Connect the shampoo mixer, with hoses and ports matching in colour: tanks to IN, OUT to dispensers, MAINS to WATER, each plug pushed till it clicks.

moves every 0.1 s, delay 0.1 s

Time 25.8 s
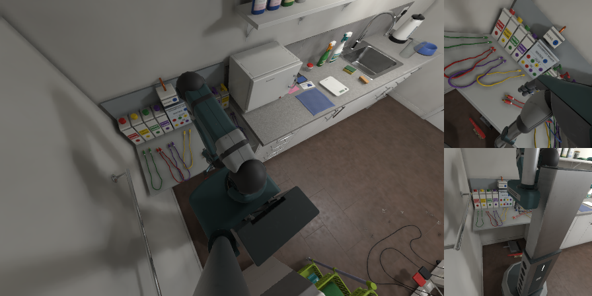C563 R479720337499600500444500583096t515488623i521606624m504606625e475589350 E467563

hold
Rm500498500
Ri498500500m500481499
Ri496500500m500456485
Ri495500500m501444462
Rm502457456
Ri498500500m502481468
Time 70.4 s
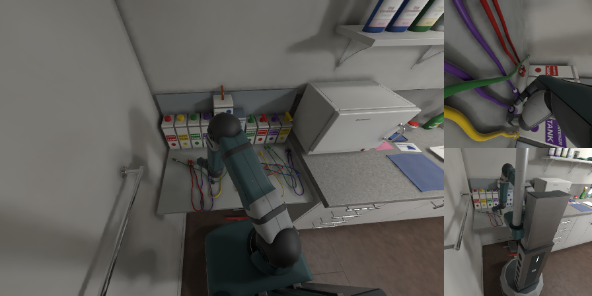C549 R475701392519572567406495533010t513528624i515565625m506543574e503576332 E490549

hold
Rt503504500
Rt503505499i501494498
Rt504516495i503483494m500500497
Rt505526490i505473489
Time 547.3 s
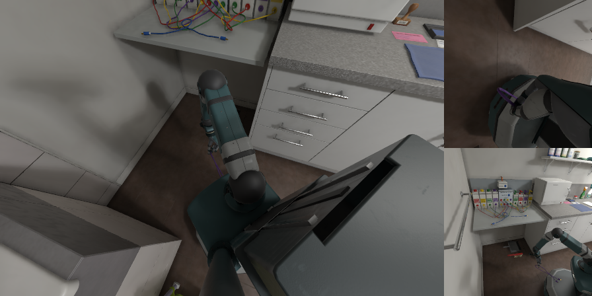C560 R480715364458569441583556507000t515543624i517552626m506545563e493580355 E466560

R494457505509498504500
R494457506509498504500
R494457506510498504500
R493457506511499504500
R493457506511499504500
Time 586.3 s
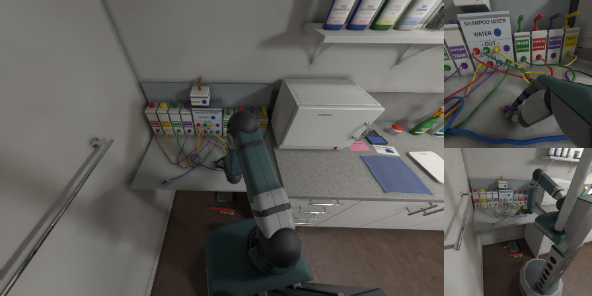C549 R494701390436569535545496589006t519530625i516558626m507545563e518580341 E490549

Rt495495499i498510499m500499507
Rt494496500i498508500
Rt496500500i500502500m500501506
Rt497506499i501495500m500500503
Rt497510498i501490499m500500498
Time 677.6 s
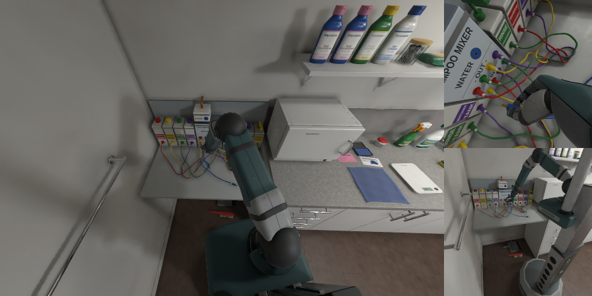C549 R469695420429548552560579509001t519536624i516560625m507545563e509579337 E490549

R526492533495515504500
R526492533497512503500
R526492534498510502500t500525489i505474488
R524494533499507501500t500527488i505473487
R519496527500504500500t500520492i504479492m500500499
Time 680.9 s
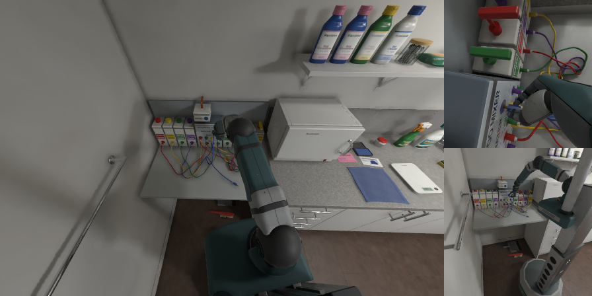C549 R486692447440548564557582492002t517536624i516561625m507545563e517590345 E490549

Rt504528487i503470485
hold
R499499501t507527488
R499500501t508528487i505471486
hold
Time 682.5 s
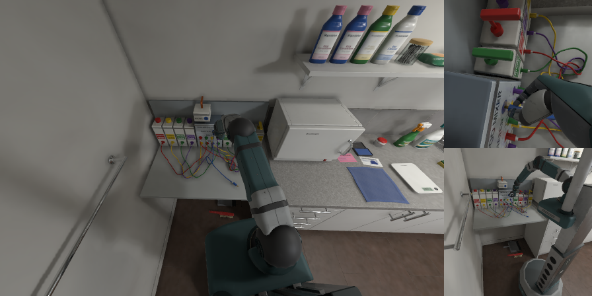C549 R486691448440548564557582492001t516537624i516560625m507545563e517590346 E490549

R500500505
R500500504501501501500
R499500503
hold
hold
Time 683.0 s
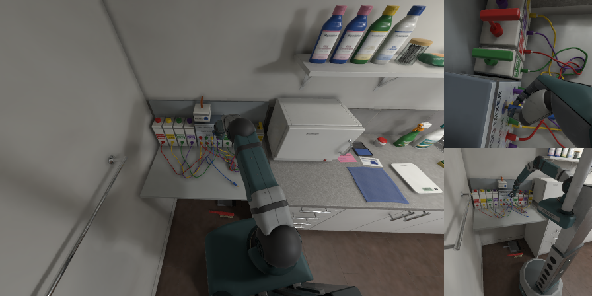C549 R486691448441548565557582492001t517537624i516560625m507545563e517590346 E490549

R500499504
hold
hold
R500499506t509538478i508462477
R500498508t510540476i509460475
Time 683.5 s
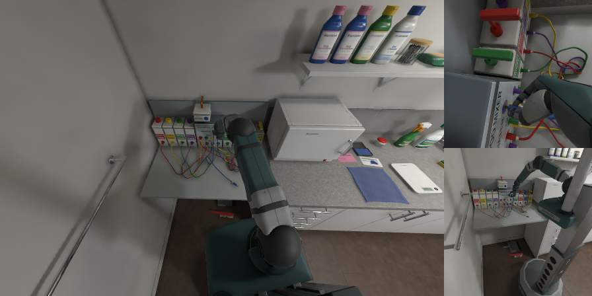C549 R486691448441548565557582492001t517537624i516560625m507545563e517590346 E490549

R500498509t510541475i510459474
R499500508
R500500506
R501501505
hold
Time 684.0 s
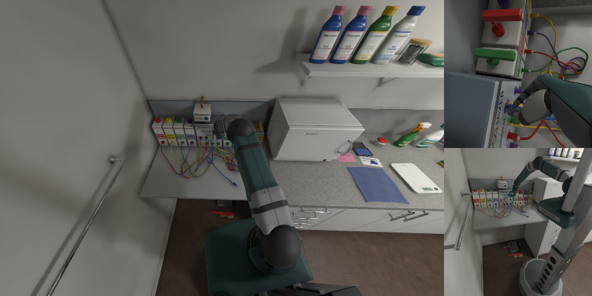C549 R486690449441548565557582492000t519538623i516560625m507545563e517591346 E490549

hold
R500501505500500500500
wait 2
R500500502t503522491i504477490
R500500500t499500500i500499500
Rt500498500i499502500
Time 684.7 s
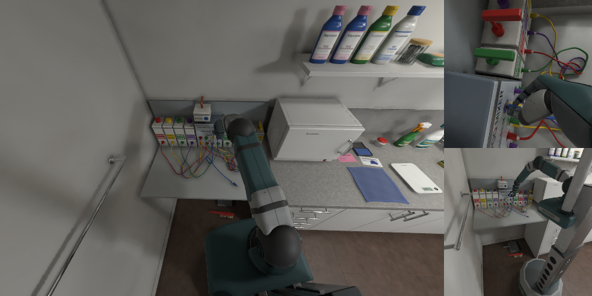C549 R486690448441548565557582492000t520538623i520561626m507545563e518591346 E490549

R500498501t500496499i495504499
R500500497501499500500t500492500i498504499m500499503
R500501492502499500500t498492500i498505499m500499506
R500502490503498500500t497495501i499503500
R500502490503498500500t497498501i499499500m499500506
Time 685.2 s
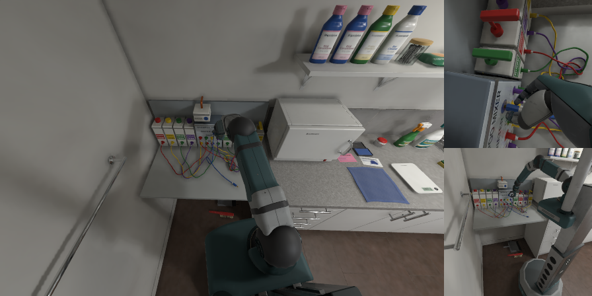C549 R486690446440546565557582495011t518529624i515568625m507544568e517588344 E490549

R500502491503499500500m499500502
R500501491502499500500m499500502
R500501494501499500500t499500500i500499500m500500502
hold
Rm500500502
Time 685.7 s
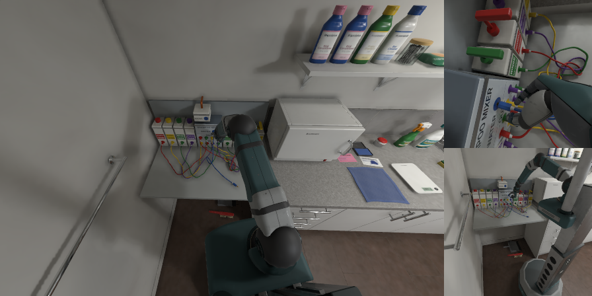C549 R486691442438544565557582499011t515528624i515566625m506544571e517586343 E490549

Rm500500502
Rm500500502
Rm500500502
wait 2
R500501500
R500502500t500505500i500496500
hold
Ri501496500
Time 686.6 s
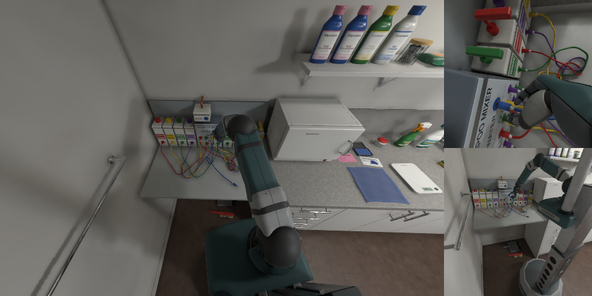C549 R485692442438544565557582499010t515529624i515565625m506544574e517586343 E490549

Rt500504500i501496500
Rt500504500i501496500
Rt500504500i500496500
Rt500503500i500496500
Rt500504499i500496499
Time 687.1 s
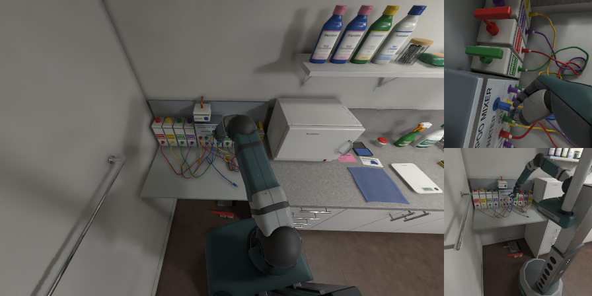C549 R485692442438544565557582499000t515536624i516559625m506544574e517586343 E490549

Rt502517494i503484494m500500498
Rt503529487i505473487m500500497
Rt503529486i505472486m500500497
R500499502t503528487i505473486m500500497
R500498504t502526488i504475487m500500497
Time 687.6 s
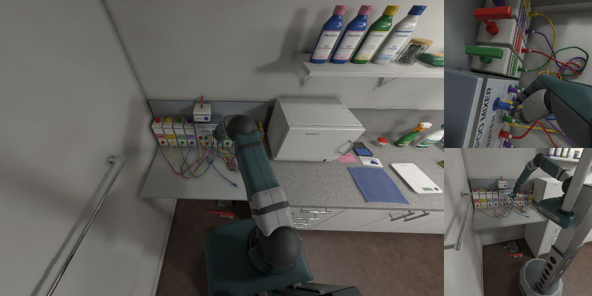C549 R485692442438544565557582499000t516539624i517556625m506544572e517586343 E490549

R500497506t502524489i504476489m500500497
R500497507t502522490i504478490m500500497
R499497509t502521491i504479491m500500497
R499497510t502520492m500500497
R499497511i504480492m500500497
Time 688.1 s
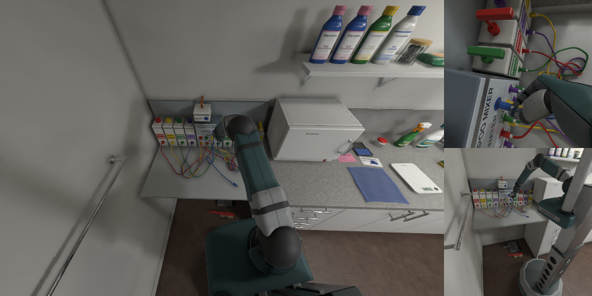C549 R485691444438545565557582498000t516539624i516557625m506544567e517587344 E490549

R499497513t502519492i504481492m500500497
R499497514t502518493
R499496515i503481492m500501498
R498494518
R497496517t502514495i499484494m500501500
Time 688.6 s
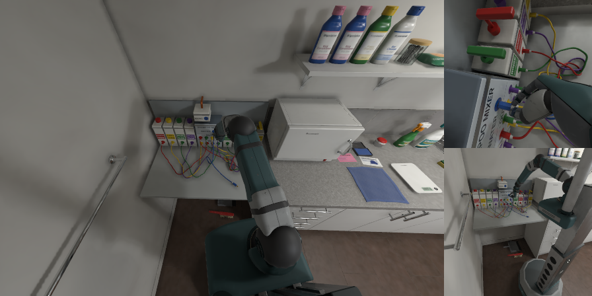C549 R485691446439545565558582497000t514540623i519557625m507545563e517588345 E490549

R498495514
R497495514t505515494i503482493m500500501
R497497514t505517493i503481492
R496498514i503480492
R497498514
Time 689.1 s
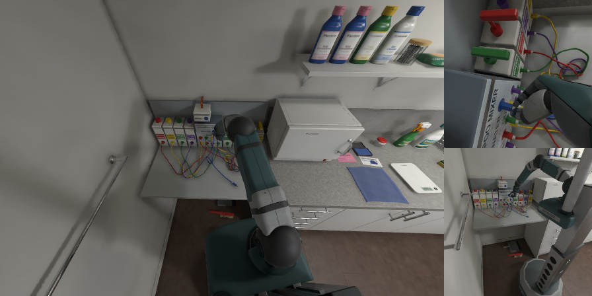C549 R485691446439546565558582497000t512540623i516558625m507545564e517589346 E490549

R498498513t505518493i504479492m500500499
Ri504479491
R497498512
R498500504t505512495i502486494m500500502
R500502496t503498499i500498498m500499505
R500502494t503489501i499507500m500497508
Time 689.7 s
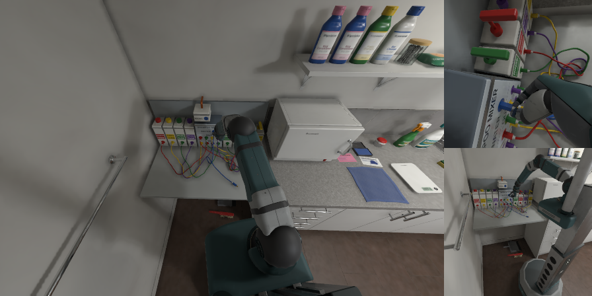C549 R485691446439545565557582497000t512540623i516557625m507545563e517588345 E490549

R500501494t503489501i499509501m500499508
R500500495t502491501i499510501
R500500496t500496500i499504500m499501504
hold
Ri500499500
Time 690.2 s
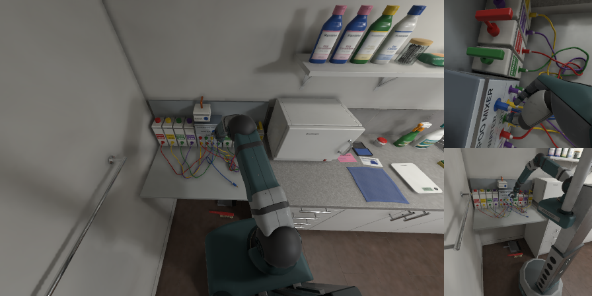C549 R486691442438544565557582499011t516528624i515566625m507543573e517586343 E490549

hold
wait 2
Ri500501500
hold
R505497497
R512492493500501500500
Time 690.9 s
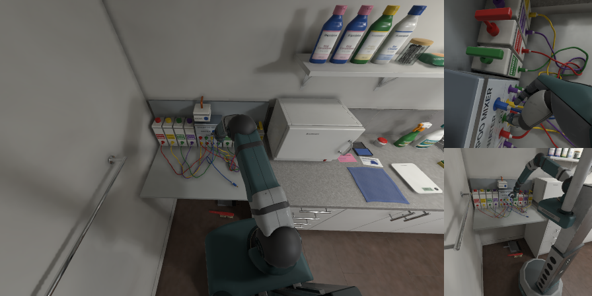C549 R486691442438544565557582499011t515528624i516566625m506543574e517586343 E490549

R518489483501501499500
R521492469501498498500
R523498459503493495500
R524504456505487491500
R524510456507482487500
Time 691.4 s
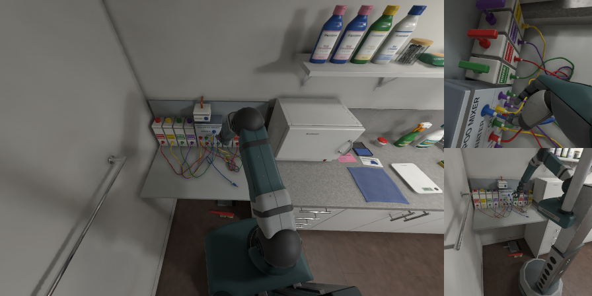C549 R496688428437545564561579505012t515528624i516566625m506544574e523573338 E490549

R524513458507480484500
R525515460508478482500
R523515461508478481500
R523516462508478481500
R521516464508479480500
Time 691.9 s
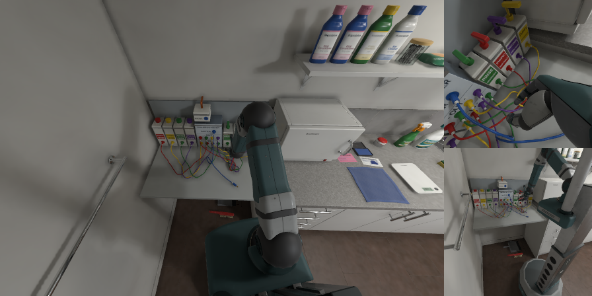C549 R508696406432557546573555540012t515528624i516566625m506544574e528570337 E490549

R521516465507479480500
R520517465507479479500
R520518465507480478500
R519519465507480478500
R519520465506481478500
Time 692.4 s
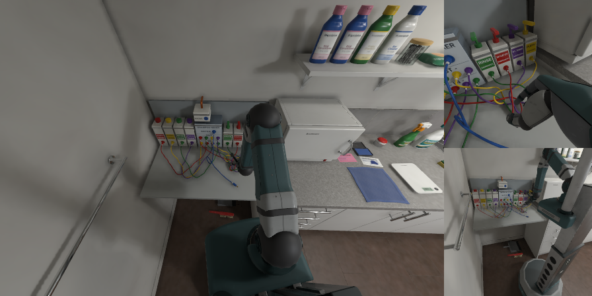C549 R519704389441574532568524570012t515528624i516566625m506544574e533573340 E490549

R520522464505482478500
R517522468504487482500
R512519477502493490500
R507513488501498496500
R503506495
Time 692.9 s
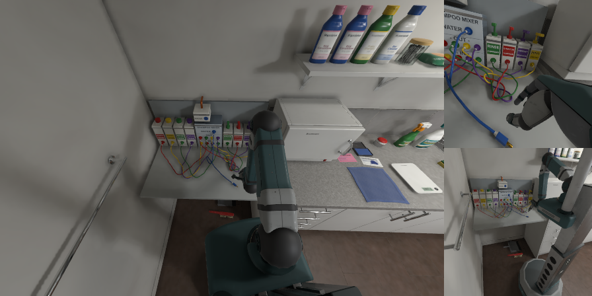C549 R528715373460588526550497586012t515528624i516566625m506544574e537584346 E490549

hold
R500500500
hold
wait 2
R499501500
R499502499
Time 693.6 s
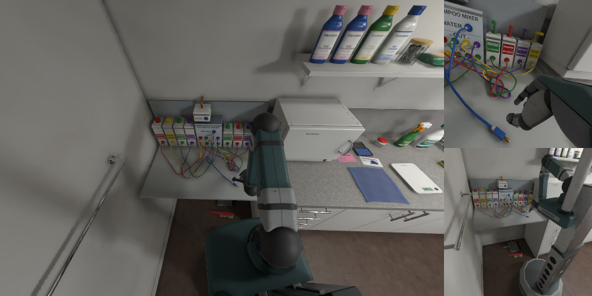C549 R529717372461588526550497586012t515528624i516566625m506544574e538586347 E490549

R497504498501500501500
R495507496502501503500
R492512495503502505500
R491515494504502506500
R491518494503501505500
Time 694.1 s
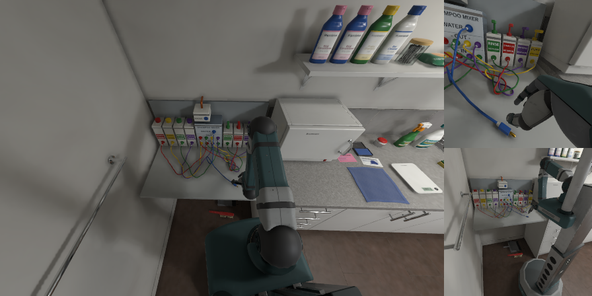C549 R527720370457585530552496585012t515528624i516566625m506544574e536591348 E490549

R491520494
R492523495501499501500
R493524497501498501500
R495520498500499500500
R498512499
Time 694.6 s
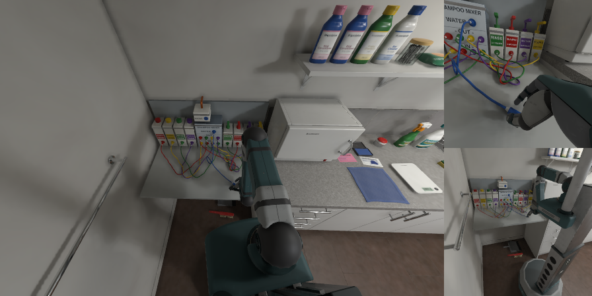C549 R522732368453583532551496586012t515528624i516566625m506544574e533606352 E490549

R500506499
Rt499502501i500496500
hold
hold
Rt497503500i500495500
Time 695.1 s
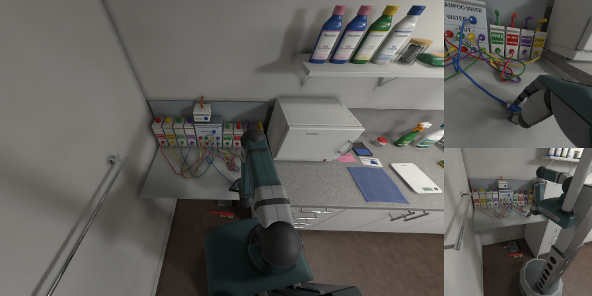C549 R522733368453583531551496586007t518531624i516564625m506544574e532608352 E490549

Rt497503500i500495500
Rt497504500i500495500
Rt497504500i500494500
Rt497502499i500497499
Rt498506498i501493498m500500499
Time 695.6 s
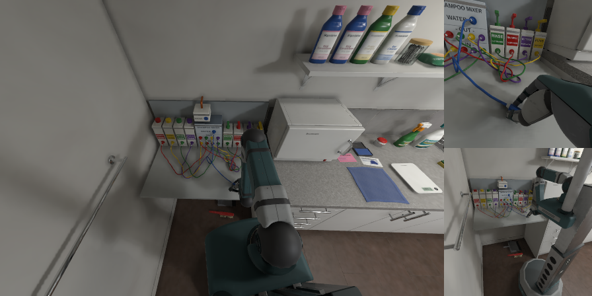C549 R522733368453582532551496586004t518532625i516561626m506544574e532608352 E490549

R500504500t498511496i502489496m501500497
R500504500499499499500t498512496i502488496
R500503502497496496500m500500497
R499502505495493492500t497512497i501488496m500500497
R499502507494490489500m500500497
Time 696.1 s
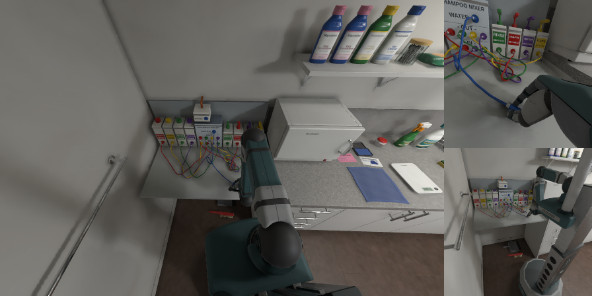C549 R522733368455585529548496587003t519533624i517559625m506544571e532608352 E490549

R499502508494488487500
R499502509494486486500m500500497
R500503509495486486500
R500503508496485486500
R500503507497485486500t497513496m500500497
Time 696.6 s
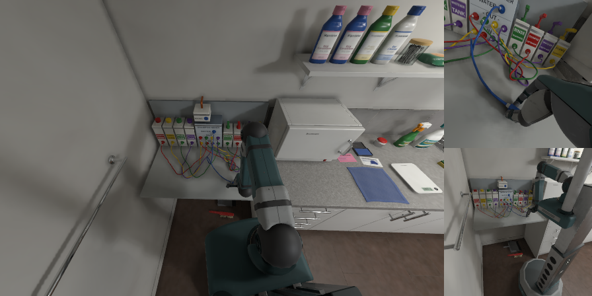C549 R522733371473596510524496597003t520533625i516558625m507544567e531597350 E490549

R500503507498484487500
R500503507498484487500
R500503507499484487500t496512496m500501498
R500503506500484487500
R500504505501484488500
